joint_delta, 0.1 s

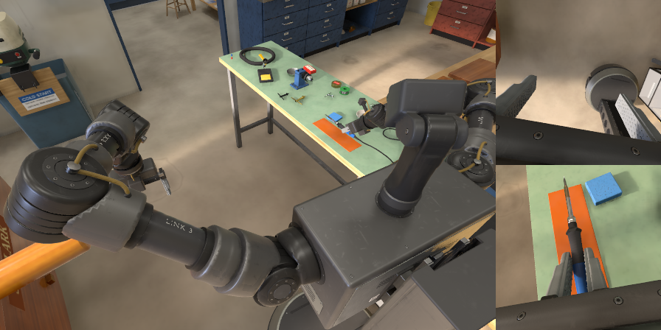R joints 97 65 -111 116 -43 -31 -55, 582 -392 909, 66 5 -75, 8 -100 0, 18. L joints -19 136 18 110 -65 37 134, 432 461 1102, 0 0 -100, 0 -100 0, 110. Torso joints 693. Base. Camera -126 358 1712, 64 -24 -72, -41 -91 -6

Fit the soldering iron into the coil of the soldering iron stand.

R576474528491363576621482 L499501500498500501499500 B500500500
